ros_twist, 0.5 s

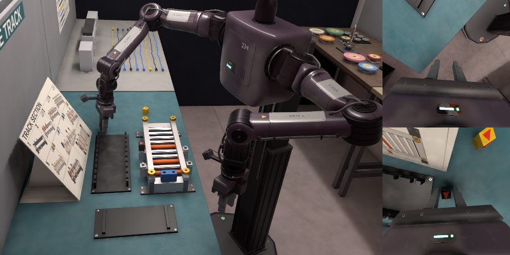R 532 -363 21, 12 0 -99, 1 -100 0, 34. L 355 348 137, 0 0 -100, -94 -34 0, 33. Base. Camera 862 966 898, -43 -73 -53, -89 46 8

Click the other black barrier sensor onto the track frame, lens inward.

right_twist: {linear: {x: -0.001, y: 0.002, z: 0.000}, angular: {x: 0.00, y: 0.00, z: 0.00}}
right_gripper: {position: 0.000}
left_twist: {linear: {x: 0.000, y: 0.000, z: 0.000}, angular: {x: 0.00, y: 0.00, z: 0.00}}
left_gripper: {position: 0.033}
cmd_vel: {linear: {x: 0.000, y: 0.000}, angular: {z: 0.000}}
